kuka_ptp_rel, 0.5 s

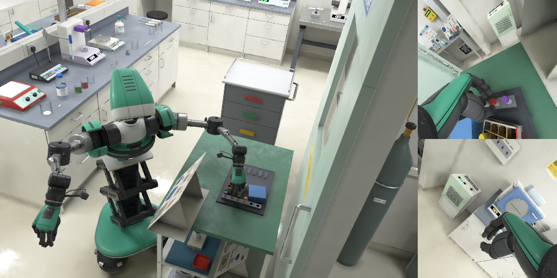R joints 136 46 -113 42 77 -73 31, 664 -553 282, 4 -14 -99, 77 -63 12, 10, tips 15 33 124, 21 57 126, 4 59 126, -10 43 56, -22 41 51. L joints 88 67 -65 85 93 -65 -16, 607 345 77, -1 0 -100, -85 52 0, 23, tips 15 -28 124, 24 -65 125, 6 -66 125, -10 -40 66, -22 -39 60. Torso joints 176. Base. Camera 1619 -602 1386, -65 48 -58, 54 84 9

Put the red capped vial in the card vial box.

R: PTP_REL {A1 0.06, A2 0.03, A3 -0.01, A4 0.12, A5 -0.04, A6 -0.04, A7 0.07}
R: GRIP(9.4)
L: PTP_REL {A1 -1.17, A2 0.50, A3 -0.09, A4 0.54, A5 -0.09, A6 1.59, A7 -0.13}
